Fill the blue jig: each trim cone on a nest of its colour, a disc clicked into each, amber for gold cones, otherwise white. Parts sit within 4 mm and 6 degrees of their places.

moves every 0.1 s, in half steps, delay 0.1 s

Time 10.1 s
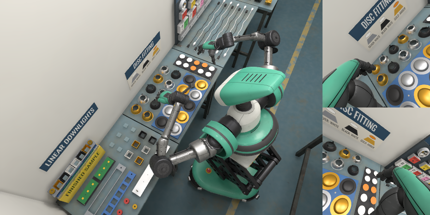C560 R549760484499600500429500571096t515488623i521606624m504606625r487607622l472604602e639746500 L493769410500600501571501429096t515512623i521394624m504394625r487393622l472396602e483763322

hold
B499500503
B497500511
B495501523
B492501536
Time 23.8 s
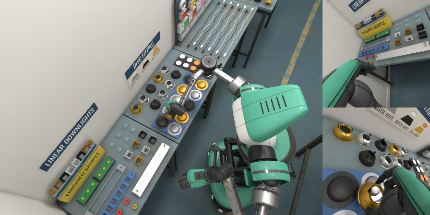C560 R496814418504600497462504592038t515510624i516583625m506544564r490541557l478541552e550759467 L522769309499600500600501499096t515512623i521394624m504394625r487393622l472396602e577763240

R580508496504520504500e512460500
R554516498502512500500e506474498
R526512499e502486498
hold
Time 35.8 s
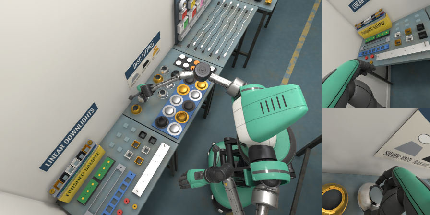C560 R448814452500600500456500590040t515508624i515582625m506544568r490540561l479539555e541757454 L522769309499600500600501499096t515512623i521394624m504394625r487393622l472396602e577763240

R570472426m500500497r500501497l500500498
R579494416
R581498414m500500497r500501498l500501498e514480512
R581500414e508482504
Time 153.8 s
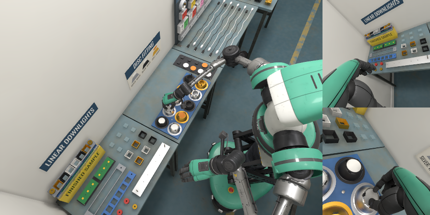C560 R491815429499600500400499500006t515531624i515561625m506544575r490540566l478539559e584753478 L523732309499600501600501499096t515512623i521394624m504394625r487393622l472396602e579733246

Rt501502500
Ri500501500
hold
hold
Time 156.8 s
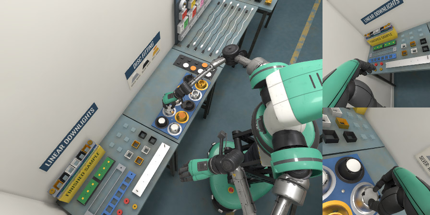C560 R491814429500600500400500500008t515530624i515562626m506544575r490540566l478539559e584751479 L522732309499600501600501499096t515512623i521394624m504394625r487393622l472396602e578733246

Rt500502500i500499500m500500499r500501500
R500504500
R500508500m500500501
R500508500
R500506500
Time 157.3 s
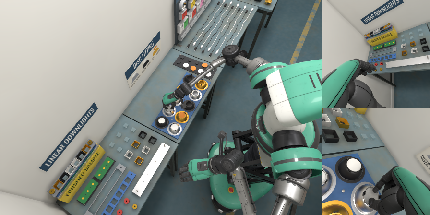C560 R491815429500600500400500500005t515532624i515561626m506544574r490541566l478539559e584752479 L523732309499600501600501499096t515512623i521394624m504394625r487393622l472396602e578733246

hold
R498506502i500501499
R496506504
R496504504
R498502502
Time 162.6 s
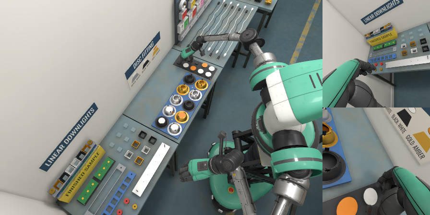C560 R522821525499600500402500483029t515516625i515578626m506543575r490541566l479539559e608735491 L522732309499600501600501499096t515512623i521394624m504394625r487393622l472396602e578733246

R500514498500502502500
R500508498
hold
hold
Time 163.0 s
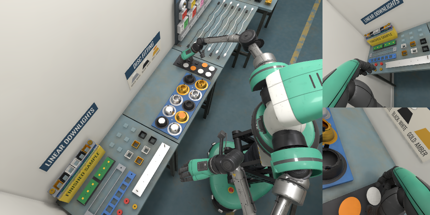C560 R522824525498600500401498484029t515516625i515578626m506543575r490541566l479539559e607737491 L522732309499600501600501499096t515512623i521394624m504394625r487393622l472396602e578733246

Rt500504500i500497500
Rt500506500i500495500
Rt500506500i500495500
Rt500505500i500494500
Rt500502500i501497500
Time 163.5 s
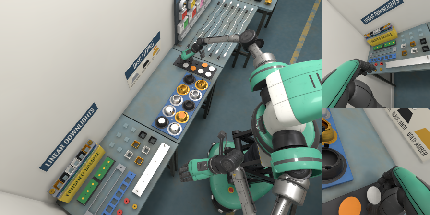C560 R522824525498600500401498484023t515521625i515574626m506543575r490541566l479539559e607737491 L522732309499600501600501499096t515512623i521394624m504394625r487393622l472396602e578733246

Rm500500498r500500499l500500499
R500496500r500500498
R500478500500496500500t500502499i500498499m500500498
R500458498500490500500m500500498l501500499
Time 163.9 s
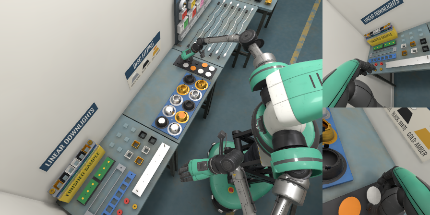C560 R522823525498600500401498484023t515521625i516573626m507543573r490541565l478539558e607736491 L522732309499600501600501499096t515512623i521394624m504394625r487393622l472396602e578733246

R501438482500482498500
R501430462500478498500
R500450430500476500500
R503480404500474500500
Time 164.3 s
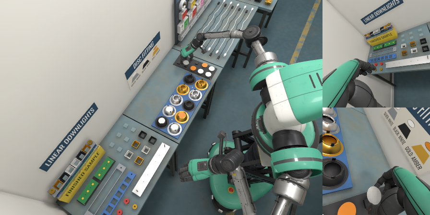C560 R522811520498600500404498472023t515521624i515573625m507543571r490541564l479539558e611731492 L522732309499600501600501499096t515512623i521394624m504394625r487393622l472396602e578733246

R503500392500474498500
R501502392500474498500
R501500390498474500500e512496500 Le500498500
R501498392498474500500
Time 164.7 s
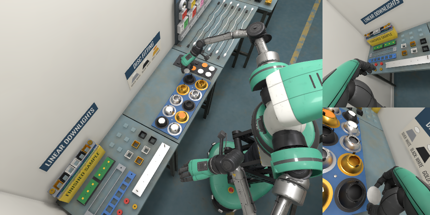C560 R522810498499600501411500454023t515521624i515573625m507543571r490541564l479539558e615725492 L522732309499600501600501499096t515512623i521394624m504394625r487393622l472396602e578733246

R501498390498474500500
R503500392500474498500
R503500392500474498500
R501500392500474500500
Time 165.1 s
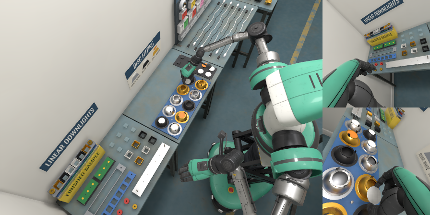C560 R523810475499600501421500438023t515521624i515573625m507543571r490541564l479539558e616725492 L523732309499600501600501499096t515512623i521394624m504394625r487393622l472396602e578733246

R501500390498474500500
R501500392498474500500
R501498392500474498500
R503502398500476498500
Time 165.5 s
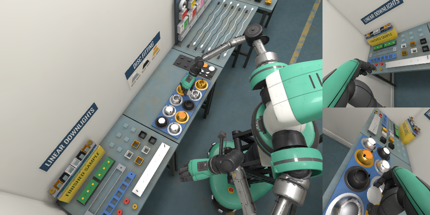C560 R523810453499600500434500425023t515521624i515573625m507543571r490541564l479539558e612728492 L523732309499600501600501499096t515512623i521394624m504394625r487393622l472396602e579733246

R500512426500482500500
R501522456498490500500
R501518482
hold
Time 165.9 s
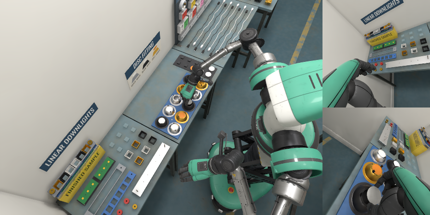C560 R523813439500600500443500418023t515521624i515573625m507543571r490541564l479539558e607734491 L522732309499600501600501499096t515512623i521394624m504394625r487393622l472396602e579733246

hold
hold
R502506502500500502500
R502510502
R502512502498500502500
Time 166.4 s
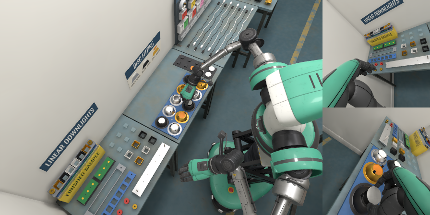C560 R523814439500600500443500418023t515521624i515573625m507543571r490541564l479539558e606735491 L522732309499600501600501499096t515512623i521394624m504394625r487393622l472396602e579733246

R500510502t501501500i500499500
hold
Rt500499500i500501500
Rt499499500i500501500
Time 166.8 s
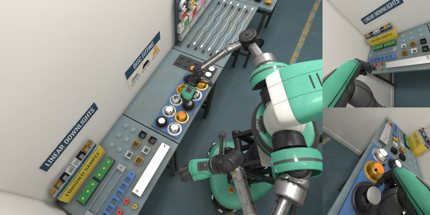C560 R523816439499600499443499418023t516521624i515574625m507543571r490541564l479539558e606735491 L522732309499600501600501499096t515512623i521394624m504394625r487393622l472396602e579733246

Rt499498500i500502500
Rt500497500i500502500
Rt500497500
Rm500500502r500500501l500500501
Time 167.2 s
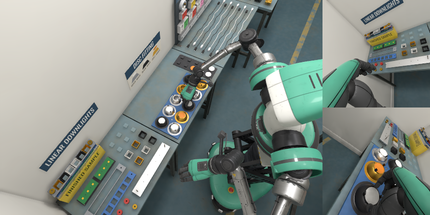C560 R523816439499600499443499418026t515519624i515576625m507543571r490541564l479539558e606735491 L522732309499600501600501499096t515512623i521394624m504394625r487393622l472396602e579733246

Ri500501500r500500502
Rm500500502l500500502
hold
Rm500500501
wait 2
R500496498
R498492498502500498500t500503500i500497500
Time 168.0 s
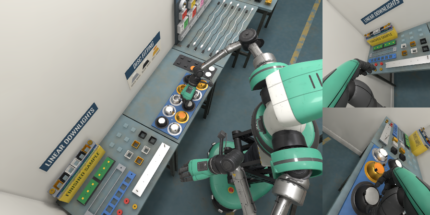C560 R523816439499600499443499418029t515517624i515577625m507543574r490541566l479539560e606735491 L522732309499600501600501499096t515512623i521394624m504394625r487393622l472396602e579733246

R498492500t500508500i500492500
Rt500512500i500488500
R500498500t500511500i500488500
Rt500501500i500498500
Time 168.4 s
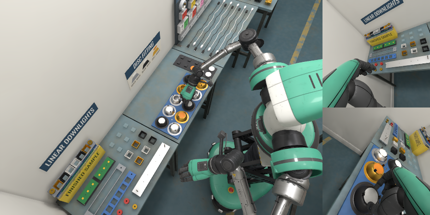C560 R523815439500600500443500418015t515526624i515568625m507543574r490541566l479539560e606735491 L522732309499600501600501499096t515512623i521394624m504394625r487393622l472396602e579733246

Rt500502499i500497499m500500499r500500499l500500499
Rt500503500i500497500m499500500r500499500l501500500
Rt500504500
Rm500500501r500500501
Rt500502499i500497499m500501500r500501500
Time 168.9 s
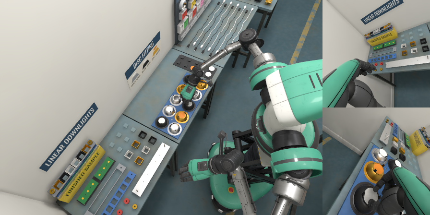C560 R523815439500600500443500418008t515530624i515563625m506543574r490540566l479539559e606735491 L522732309499600501600501499096t515512623i521394624m504394625r487393622l472396602e579733246

R500500500t500502499i500497499m500500498r500501498l500500499
R500504500t500499500i500499500m500500501r500500499l499500500
R500508500t500501500i500499500m500500499r500500499l500500499
R500514500i500499500m500500499r500500499l500500499
R502518500m500500497r500500498l501500498
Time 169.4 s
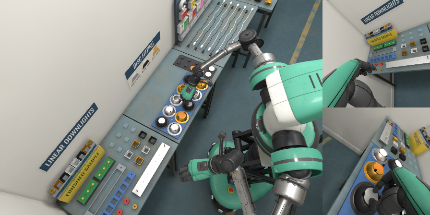C560 R523815439500600500443500418005t515531624i516559625m506543574r490540565l478539559e606735491 L523732309499600501600501499096t515512623i521394624m504394625r487393622l472396602e579733246

R502524502
R504530502
R504530504m500500499
R504532502
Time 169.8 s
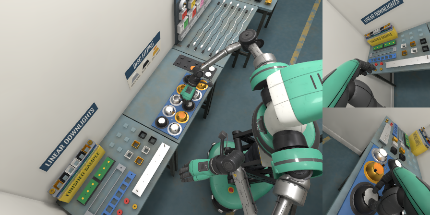C560 R523816439499600500443499418005t515531624i516558625m506543571r490540563l479539557e606736490 L523732309499600501600501499096t515512623i521394624m504394625r487393622l472396602e579733246

hold
hold
R504508502
R504484502t500502500r500501499l500501499
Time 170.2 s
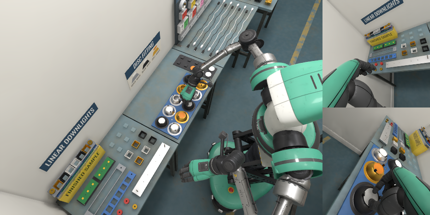C560 R523816439499600500443500418006t515530624i516558624m506544571r490540563l479539557e606736490 L523732309499600501600501499096t515512623i521394624m504394625r487393622l472396602e579733246

R502464504t500497501i499505501m500500501r500501500l500501500
R504450510500502500500t500489501i499513501m500500502r500500502l500500502
R517460541500506500500t500485501i499517501
R526474573500506500500i500514500m500500502l500499502
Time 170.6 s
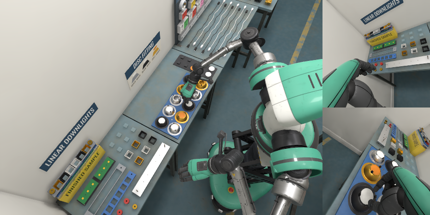C560 R524809440500600500442500419014t515526625i515566626m506544572r490541564l479540558e608733491 L522732309500600501600501499096t515512623i521394624m504394625r487393622l472396602e578733246

R533490597500506500500t500493500m500500502r500500502
R535500603500506500500
R535506603500508500500
R535506603500508500500
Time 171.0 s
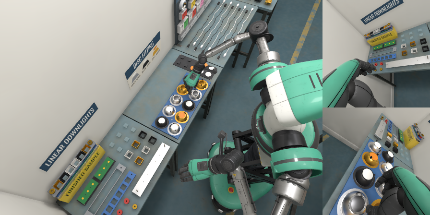C560 R530807460499600500438500421029t515517625i515577625m506544574r490540566l479539559e617723492 L522732309499600501600501499096t515512623i521394624m504394625r487393622l472396602e579733246

R535504603500506500500e530484497
R535504603500506498500
R537506603500506498500
R535504603500506500500
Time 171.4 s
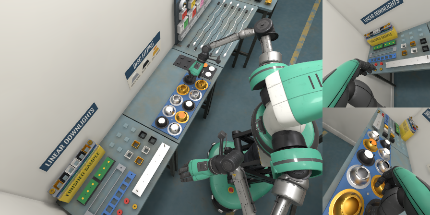C560 R538808481500600500434500425029t515517625i515577625m506544574r490540566l479539559e622719491 L523732309499600501600501499096t515512623i521394624m504394625r487393622l472396602e578733246

R537506603502508500500
R535508599502508500500
R531524589
R524542573500504498500
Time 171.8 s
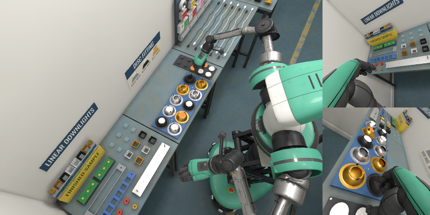C560 R545810503499600500430500428029t515517625i515577625m506544574r490540566l479539559e624719491 L523732309499600501600501499096t515512623i521394624m504394625r487393622l472396602e578733246

R515552542
R506548514
R502530500
hold
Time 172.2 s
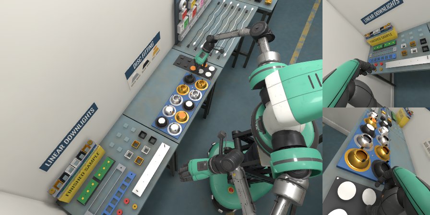C560 R548820510500600500429500429029t515517625i515577625m506544574r490540566l479539559e620724492 L522732309499600501600501499096t515512623i521394624m504394625r487393622l472396602e578733246

hold
hold
R498508500498502502500
R498518500498504504500
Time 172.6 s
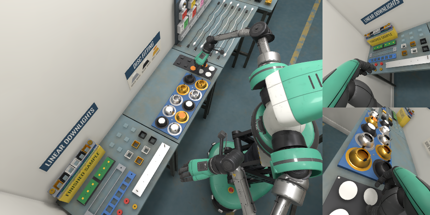C560 R548820510500600500429500429029t515517625i515577625m506544574r490540566l479539559e619725492 L523732309499600501600501499096t515512623i521394624m504394625r487393622l472396602e578733246

R500520500
R500514498
R500508498
hold
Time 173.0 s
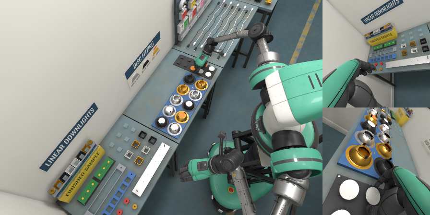C560 R548824510499600499428499430029t515517625i515577625m506544574r490540566l479539559e618726492 L522732309499600501600501499096t515512623i521394624m504394625r487393622l472396602e578733246

hold
Rt500504500i500497500
Rt500506500i500495500
Rt500506500i500495500
Rt500505500i500495500
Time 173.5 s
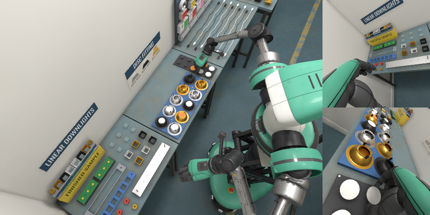C560 R548824510499600499428499430024t515520625i515574626m506544574r490540566l479539559e618726492 L522732309499600501600501499096t515512623i521394624m504394625r487393622l472396602e578733246

Rt500502499i500498499r500500499
Rm500500499r500500498l500500499
R500496500m500500498
R500478500i500498500r500500498l500501498
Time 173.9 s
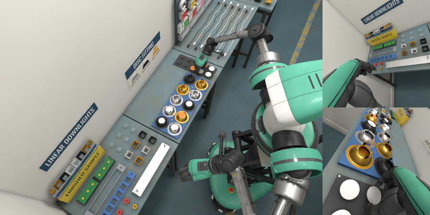C560 R548824510499600500428499430023t515521624i515574625m506544574r490540565l479539559e618726492 L522732309499600501600501499096t515512623i521394624m504394625r487393622l472396602e578733246

R498458498
R488438486
R477432469
R460452445500498500500
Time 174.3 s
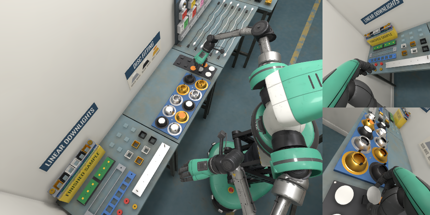C560 R546814508498600500428499430023t515521624i515574625m506544572r490540564l478540557e621723492 L523732309499600500600501499096t515512623i521394624m504394625r487393622l472396602e578733246

R444480424
R435498414
R435500414
R435500414500500500500
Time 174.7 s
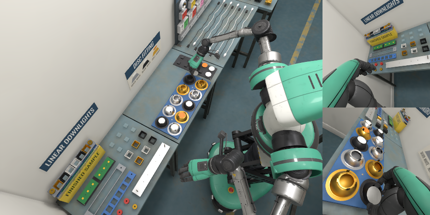C560 R535810493499600500429499430023t515521624i515574625m506544572r490540564l478540557e621722492 L522732309499600501600501499096t515512623i521394624m504394625r487393622l472396602e578733246

R435500414
R435500414500500500500
R437500414
R435498414500498500500
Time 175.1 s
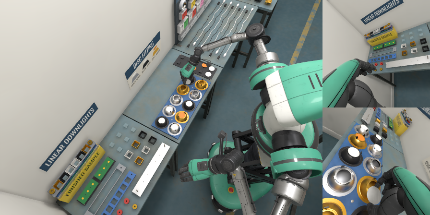C560 R521810475499600500429499430023t515521624i515574625m506544572r490540564l478540557e614727492 L523732309499600501600501499096t515512623i521394624m504394625r487393622l472396602e578733246

R435498414
R437498416502500500500e442536486
R440502420
R456510441500500500500
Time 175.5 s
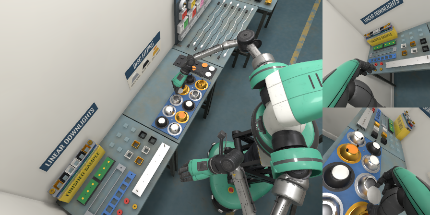C560 R508810457500600500429500429023t515521624i515574625m506544572r490540564l478540557e603736490 L522732309499600500600501499096t515512623i521394624m504394625r487393622l472396602e578733246

R477524465
R490518486
hold
R500500500
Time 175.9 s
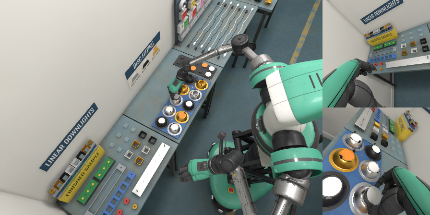C560 R503813451500600500429500429023t515521624i515574625m506544572r490540564l478540557e596741487 L522732309499600501600501499096t515512623i521394624m504394625r487393622l472396602e579733246

hold
R500500500
R502506502
R502510502500500502500
R502512502498500502500
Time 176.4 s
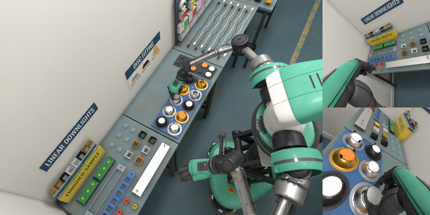C560 R503814451500600500429500429023t515521624i515574625m506544572r490540564l478540557e596741487 L522732309499600501600501499096t515512623i521394624m504394625r487393622l472396602e579733246

R502510502498500502500t500501500m500500499
Ri500499500
R500502500t500499500i500501500m500500501
Rt500499500i500502500m500500501
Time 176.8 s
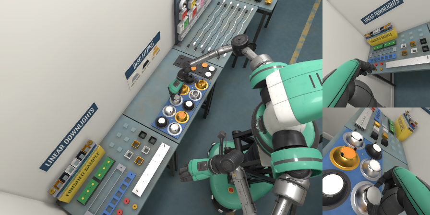C560 R503816451499600499429498429023t515521624i515574625m506544571r490540564l478540557e596741487 L522732309499600501600501499096t515512623i521394624m504394625r487393622l472396602e579733246

Rt500498500i500502500
Rt500498500i500502500
Rt500497500r500500501l500500501
Rm500500501
Rr500500502
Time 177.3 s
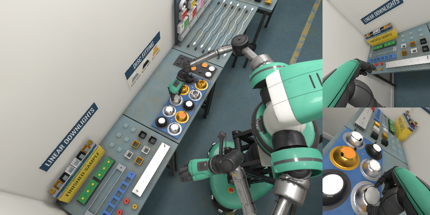C560 R503816451499600499429499429027t515518624i515577625m506544572r490540564l478540558e596741487 L522732309499600501600501499096t515512623i521394624m504394625r487393622l472396602e579733246

Rm500500501l500500501
Rm500500501
hold
Rl501499501
R500498500
R498494500502500498500
R496490498t500503500i500497500
R496492498502500498500t500508500i500492500
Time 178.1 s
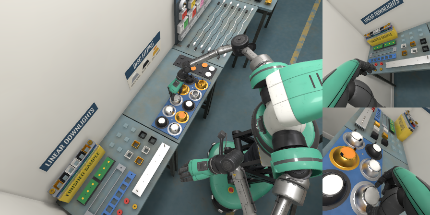C560 R503815451499600500429500429028t515517624i515577625m506544574r490540566l479539560e596741487 L522732309499600501600501499096t515512623i521394624m504394625r487393622l472396602e579733246

Rt500512500i500488500
Rt500511500i500488500
Rt500501500i500499500
Rt500501499i500497499m500500499r500500499l500500499
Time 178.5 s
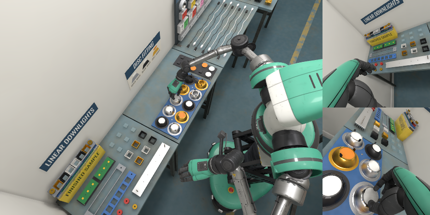C560 R502815451500600501429501429011t515528624i515564625m506544574r490540566l479539560e595741487 L522732309499600501600501499096t515512623i521394624m504394625r487393622l472396602e579733246

Rt500500501i500497500m500500501r499500500l500501500
Rt500503500l500501500
Rt500503500m500500501r500500501l500500501
Ri500498499
Rt500503499i500497499m500500498r500500499l500500499
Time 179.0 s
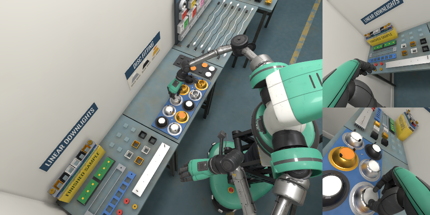C560 R502815451500600501429500429008t515530624i515561625m507543575r490540566l479539560e595741487 L522732309499600501600501499096t515512623i521394624m504394625r487393622l472396602e579733246

R502504500t500500501i500500501m500500499r500499500l501500500
R502510500t500501500i500498500m500500499r500500499l500500499
R502516500t500501500m500500498r500500498l500500499
R502522500t500502500i500502500m500500501r500500501l500500501
R502528502r500500501l500500501
